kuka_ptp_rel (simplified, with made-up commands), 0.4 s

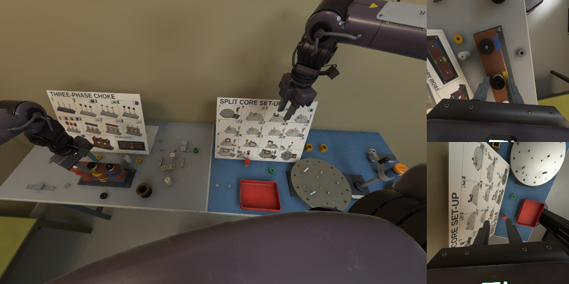R joints 136 61 -133 104 -84 19 36, 456 -355 313, 0 0 -100, -100 0 0, 33. L joints 82 56 -96 74 -77 -1 160, 526 394 131, 0 0 -100, -79 62 0, 35. Torso joints 869. Base. Camera 127 -17 709, 55 -14 -82, -24 -97 0

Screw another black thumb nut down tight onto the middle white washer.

L: PTP_REL {A1 -0.17, A2 0.36, A3 0.20, A4 0.50, A5 0.31, A6 -0.15, A7 0.88}
L: GRIP(12.3)
